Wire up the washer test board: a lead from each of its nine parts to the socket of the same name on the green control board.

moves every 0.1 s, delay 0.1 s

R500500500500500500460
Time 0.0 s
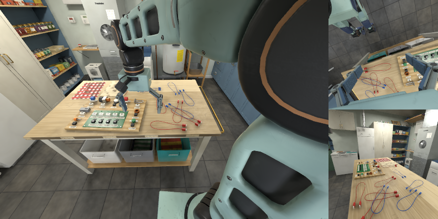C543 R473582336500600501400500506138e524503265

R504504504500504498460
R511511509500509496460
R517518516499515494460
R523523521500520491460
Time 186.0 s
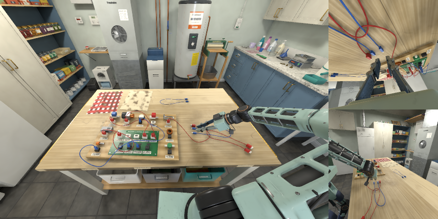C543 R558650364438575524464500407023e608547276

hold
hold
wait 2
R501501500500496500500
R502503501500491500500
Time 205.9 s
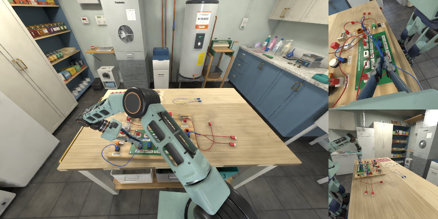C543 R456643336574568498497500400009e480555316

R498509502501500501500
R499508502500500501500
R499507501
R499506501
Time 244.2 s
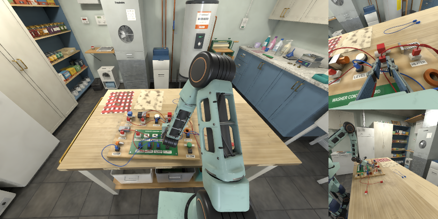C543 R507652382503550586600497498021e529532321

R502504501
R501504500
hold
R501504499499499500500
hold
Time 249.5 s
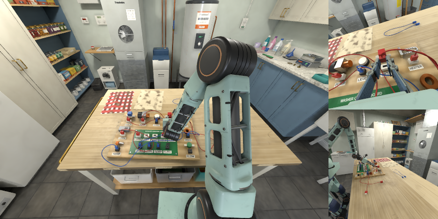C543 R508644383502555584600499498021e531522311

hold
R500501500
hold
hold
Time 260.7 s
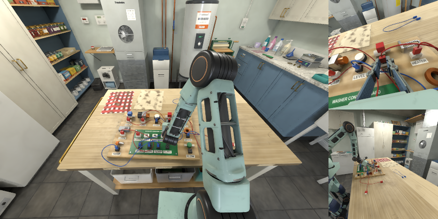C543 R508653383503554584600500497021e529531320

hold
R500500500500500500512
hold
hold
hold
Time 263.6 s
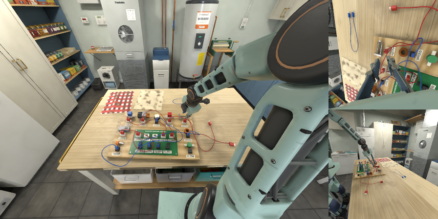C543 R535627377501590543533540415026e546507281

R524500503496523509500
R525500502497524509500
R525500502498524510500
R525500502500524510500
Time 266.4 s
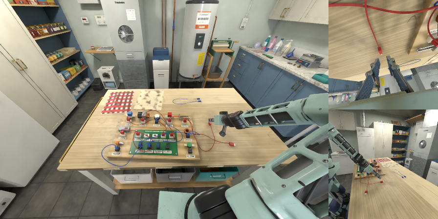C543 R586648381501575566400500501026e593529278

R503522506501499500500
R502521505501499500500
R502517503500499500500
R500514502
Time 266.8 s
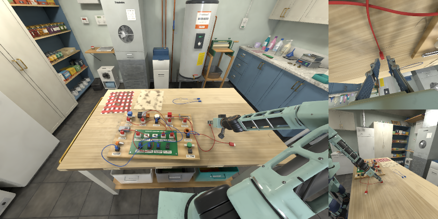C543 R587657383500574567400500499026e599537282

R500509502
R500505501
hold
hold
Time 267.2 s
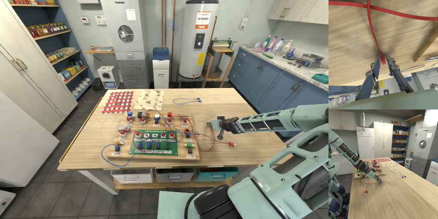C543 R587661384499575567400500499026e601541284

R500500500500500500474
hold
hold
hold
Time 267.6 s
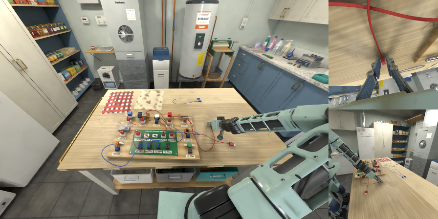C543 R587662384499575567400500499015e601541284

hold
hold
hold
hold
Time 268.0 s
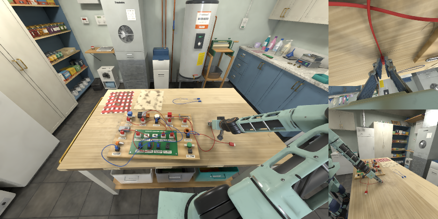C543 R587662384499575567400500499011e601541284

R499485499
R496470497498499498500
R487465490493495493500
R477467483488492490500
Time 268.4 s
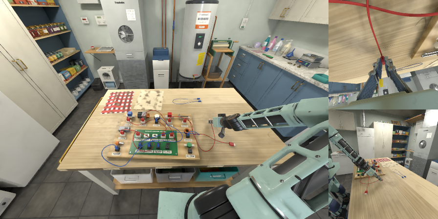C543 R586653383500576565400503497011e596535283

R476475482487492489500
R479482483488493490500
R481486485489493491500
R479486484488492491500e439482503
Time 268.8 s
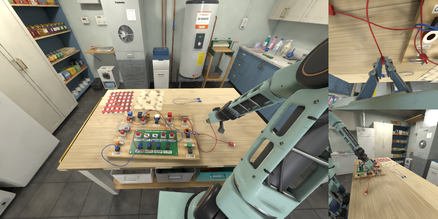C543 R576643375505586551403516484011e566515286

R476484482487491491500e446486496
R475483481487490490500e456488490
R471480477487487489500
R465477472485485489500
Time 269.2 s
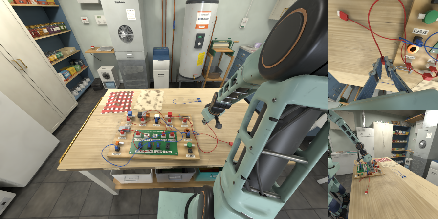C543 R565635367511592537409524466011e544508284

R460475468485483489500
R458475469486481488500
R455480474487481488500
R452487480487482487500
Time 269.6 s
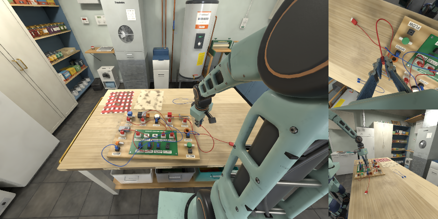C543 R547625354520595522427530439011e534504272

R450496490487483486500
R447502497487484484500
R447506502487485484500
R447508504488485484500
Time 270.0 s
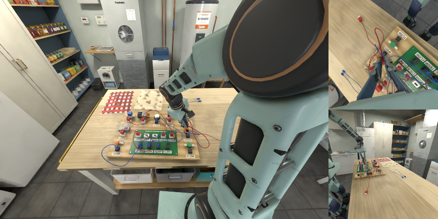C543 R525623350538592511451530418011e527505277

R448509505487486485500
R448510505486486485500
R448510505486487485500
R447510505485487484500
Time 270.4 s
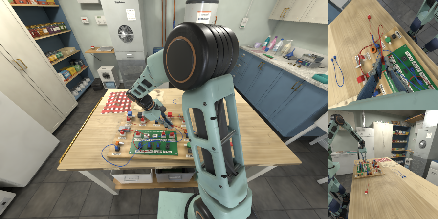C543 R502626353558582503477520405011e511516296

R451511505485488485500
R454514505485489487500
R470521503490493492500
R488528501496497497500
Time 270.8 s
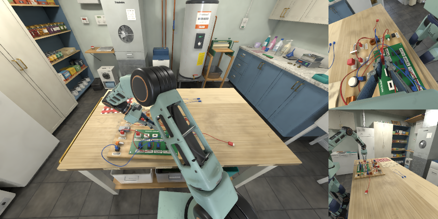C543 R481632354574568497495501400011e491537311

R500523500
R501514500
R501506500
hold
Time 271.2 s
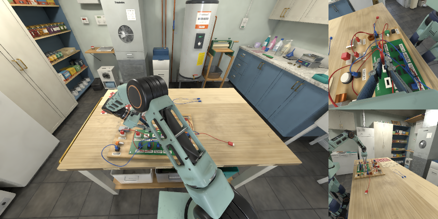C543 R480640355575567497496499400011e486545314

hold
hold
R498504502
R496507503
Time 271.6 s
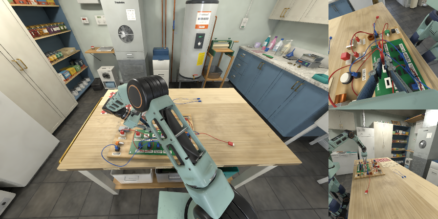C543 R480640355574567497496500400011e486545314

R496509503500500499500
R497509502
R498509501
R499508501
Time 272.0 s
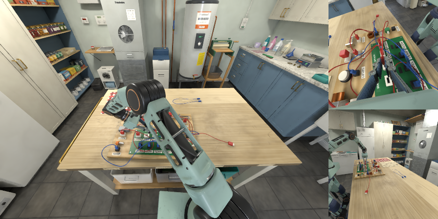C543 R478644356575566497496499400011e484549315

R500507501
R500506500
R500505500
R500505500
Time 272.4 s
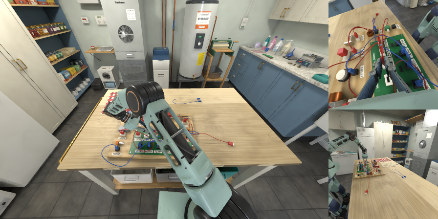C543 R478647356575566497496499400011e483551316

R500506500
R500507501
R500511500
R500514500
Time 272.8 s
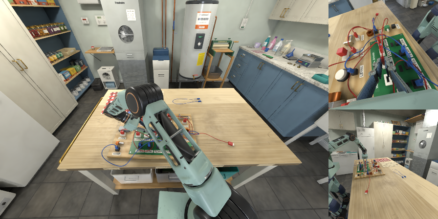C543 R478649356575566497496500400011e482552317

R501514500
R501516501
hold
hold
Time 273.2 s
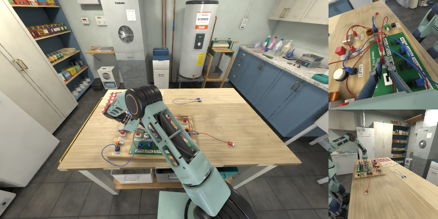C543 R477650357576565497496500400011e481554318

R501507500
R501503500
R501502500
hold
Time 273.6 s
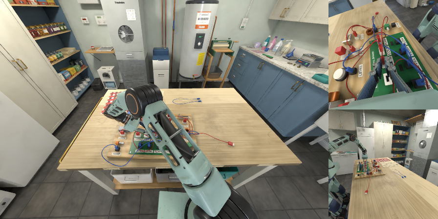C543 R478650356575566497496500400011e482553317

hold
R500500500500500500500
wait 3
R500500500500500500512
hold
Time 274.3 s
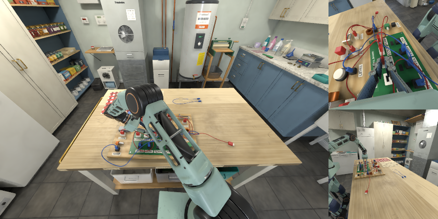C543 R478650356575566497496500400011e482552316

hold
hold
R496497500
R486488501
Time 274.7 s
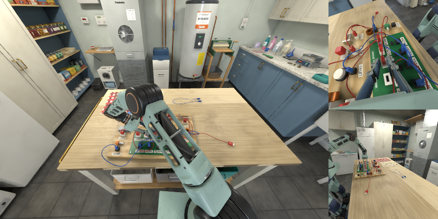C543 R478650356575566497496500400023e482552316

R480474502501500500500
R483457501503502500500
R494453500506506500500
R510464499512512499500
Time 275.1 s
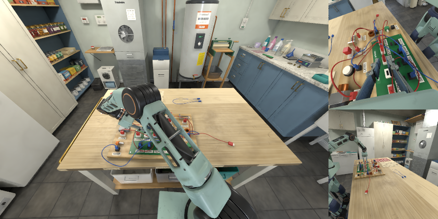C543 R471639356575566497495502400023e481550314

R524479498516516499513
R533492497518517499500
R536498497518518498500
R537500497518518498500
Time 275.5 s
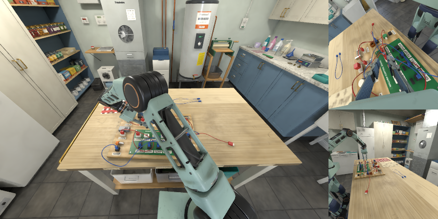C543 R480628355574567496475523406032e486539309

R538500497518518498500
R537499496518518498500
R535500496518517498500
R537500497518517498500
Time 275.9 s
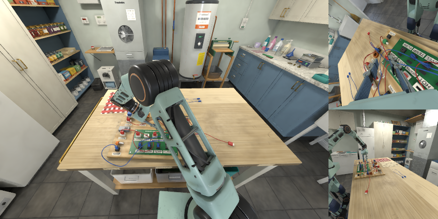C543 R496628354575566494452548426036e492532306

R537500497518517499500
R537500497518518498500
R537499497518518498500
R536499497518517498500
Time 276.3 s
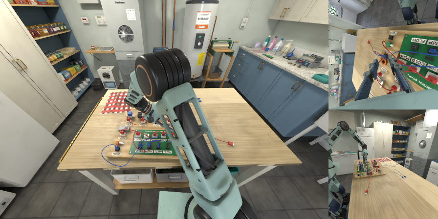C543 R512628353575566493438566457036e497526303

R537500496519517498500
R536500497518517497500
R537499497518518497500
R536500497518517497500
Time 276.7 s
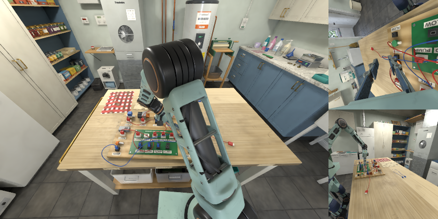C543 R529628351575566491434575495036e501522300

R537500496518517497500
R536501496518517497500
R537501497518517497500
R536502497518517497500
